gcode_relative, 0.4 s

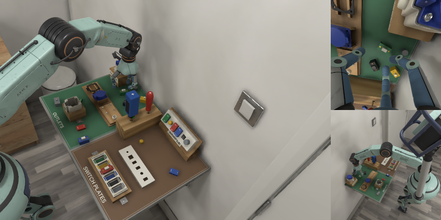R 579 271 876, -1 0 -100, 98 -20 -1, 47, tips 0 -60 147, 15 9 147, -15 9 147. Base. Camera 164 -578 1776, 42 53 -74, 86 -49 14

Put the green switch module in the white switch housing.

G91 G1 X13.9 Y9.0 Z-18.4 A0.0 B0.1 C-0.4 S47.5
